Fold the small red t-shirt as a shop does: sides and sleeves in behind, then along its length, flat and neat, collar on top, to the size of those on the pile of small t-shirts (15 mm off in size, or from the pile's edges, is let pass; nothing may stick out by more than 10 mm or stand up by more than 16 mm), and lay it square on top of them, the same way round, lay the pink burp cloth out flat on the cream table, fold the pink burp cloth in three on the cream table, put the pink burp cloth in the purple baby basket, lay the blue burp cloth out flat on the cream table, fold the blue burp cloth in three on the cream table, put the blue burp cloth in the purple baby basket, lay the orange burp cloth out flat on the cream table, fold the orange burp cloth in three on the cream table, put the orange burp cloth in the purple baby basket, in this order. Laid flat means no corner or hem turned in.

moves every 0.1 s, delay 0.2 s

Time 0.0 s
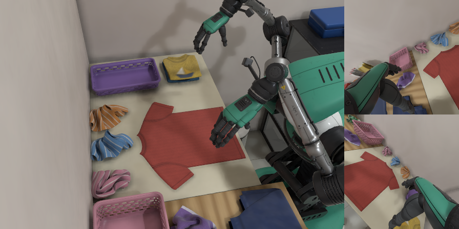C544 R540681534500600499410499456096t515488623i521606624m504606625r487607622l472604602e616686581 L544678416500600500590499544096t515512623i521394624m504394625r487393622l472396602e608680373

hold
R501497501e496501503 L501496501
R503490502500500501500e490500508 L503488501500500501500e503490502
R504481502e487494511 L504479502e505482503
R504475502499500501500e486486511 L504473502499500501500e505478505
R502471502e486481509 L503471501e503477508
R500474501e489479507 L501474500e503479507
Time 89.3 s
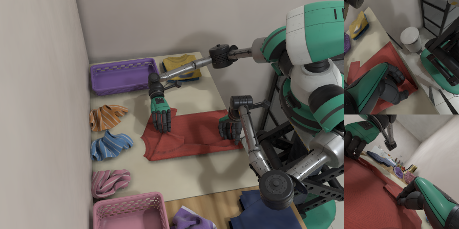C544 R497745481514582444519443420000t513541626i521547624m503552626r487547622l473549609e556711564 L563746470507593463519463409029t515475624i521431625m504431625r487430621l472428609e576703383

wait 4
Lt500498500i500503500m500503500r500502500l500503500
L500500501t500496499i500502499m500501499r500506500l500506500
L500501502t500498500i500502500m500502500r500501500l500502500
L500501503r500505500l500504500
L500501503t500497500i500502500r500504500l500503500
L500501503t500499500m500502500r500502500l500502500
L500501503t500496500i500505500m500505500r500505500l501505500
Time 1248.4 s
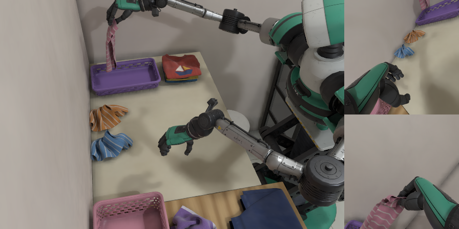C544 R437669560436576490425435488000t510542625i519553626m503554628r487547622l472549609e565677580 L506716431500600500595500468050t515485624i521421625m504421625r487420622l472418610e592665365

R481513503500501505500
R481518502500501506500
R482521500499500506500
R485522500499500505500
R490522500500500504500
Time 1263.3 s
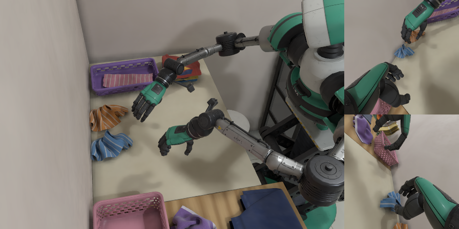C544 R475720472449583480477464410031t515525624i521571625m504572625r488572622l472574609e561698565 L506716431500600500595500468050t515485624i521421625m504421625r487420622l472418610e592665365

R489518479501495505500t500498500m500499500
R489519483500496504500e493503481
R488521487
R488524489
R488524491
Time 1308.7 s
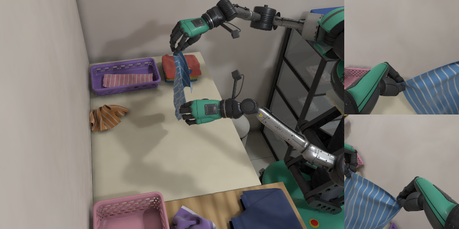C544 R506661495443582493435450443000t513542624i520550626m502549626r488547621l472549609e597670573 L512690454446563556584533544000t511458625i517448626m505449627r487453622l472451609e627689391

R494509505498498501500 L497491494488505502500e498484495
R494510505498498501500e503503505 L498493494489505503500
R494509505498499502500 L497493495490504504500
R494508505498499502500 L497492495490504504500
R495509504499499501500 L498494496490503503500
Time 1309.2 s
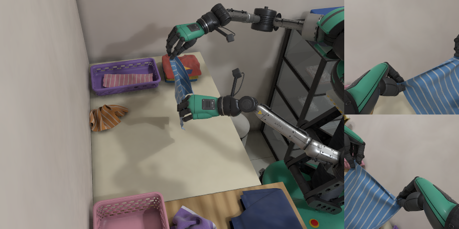C544 R502667497442581487438447442000t513542624i520550626m502549627r488547621l472549609e599673576 L510686451448571547586544527000t511459625i517448626m505449627r487453622l472451609e626680388

R495509504499498501500 L498493495491503504500
R495508503498498501500 L497494496491503504500
R494508504498499501500 L497494496491503503500
R495508504499499501500 L498495497492502503500
R495507503499499501500 L498495497494501504500
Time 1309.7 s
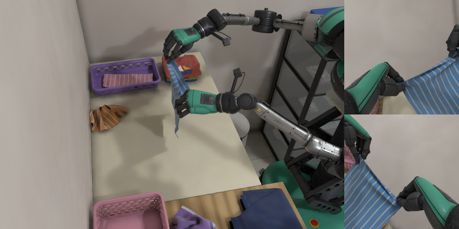C544 R500671498441579482441443442000t513542625i520550626m502549627r488547621l472549609e600675577 L509683450446575538584553513000t511459625i517448626m505449627r487453622l472451609e625676388

R496506503499499501500 L498496497494501504500
R496506503499499501500 L498496497494501503500
R496506503 L498496497495501503500
R495506503499499501500 L498496497495501504500
R496506503 L498496497495501504500
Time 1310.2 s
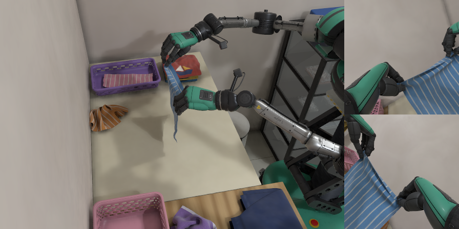C544 R498675498441578478444441442000t513542625i520550626m502549627r488547621l472549609e600677577 L507680449443576531581559504000t511459625i517448626m505449627r487453622l472451609e625673388

R496506503499499501500 L498496497495500503500
R496505502 L498496497495500503500
R496505503500500500500 L498497498495501503500
R497504503500500500500 L499498497
hold
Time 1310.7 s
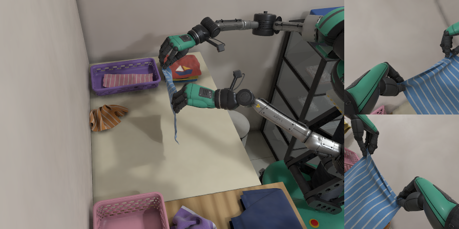C544 R496678498440576475446439443000t513542625i520550626m502549627r488547621l472549609e600678577 L506679448439575525577563497000t511459625i517448626m505449627r487453622l472451609e624672389

hold
hold
hold
hold
hold
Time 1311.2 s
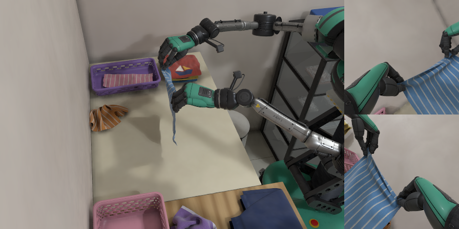C544 R496678497441576474446438443000t513542625i520550626m502549627r488547621l472549609e600679577 L506678448439575525577564495000t511459625i517448626m505449627r487453622l472451609e624672389

hold
hold
hold
hold
hold
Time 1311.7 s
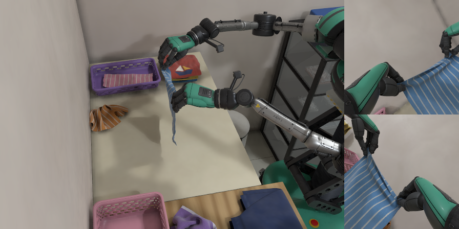C544 R496678497441576474446438443000t513542625i520550626m502549627r488547621l472549609e600679577 L506678448439575525577564495000t511459625i517448626m505449627r487453622l472451609e624672389

hold
hold
hold
hold
hold
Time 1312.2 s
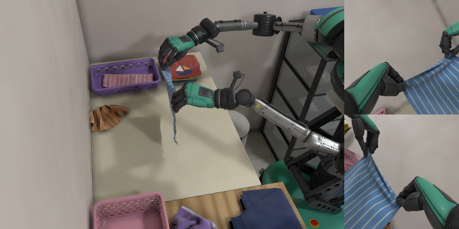C544 R496678497441576474446438443000t513542625i520550626m502549627r488547621l472549609e600679577 L506678448439575525577564495000t511459625i517448626m505449627r487453622l472451609e624672389

hold
hold
hold
hold
hold
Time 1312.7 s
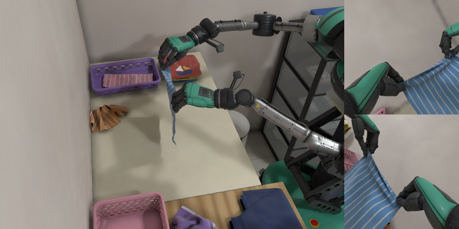C544 R496678497441576474446438443000t513542625i520550626m502549627r488547621l472549609e600679577 L506678448439575525577564495000t511459625i517448626m505449627r487453622l472451609e624672389

hold
hold
hold
hold
hold
hold
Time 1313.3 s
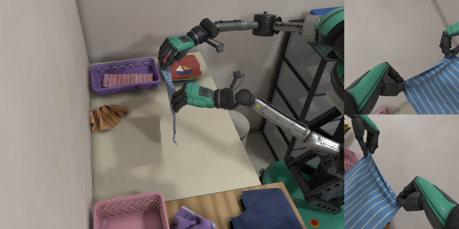C544 R496678497441576474446438443000t513542625i520550626m502549627r488547621l472549609e600679577 L506678448439575525577564495000t511459625i517448626m505449627r487453622l472451609e624672389

hold
hold
L499500497
R494503501500501501500 L494502497500499501500
R488506500500501503500 L489504496500499502500
R485508499499500503500 L486506496500500502500
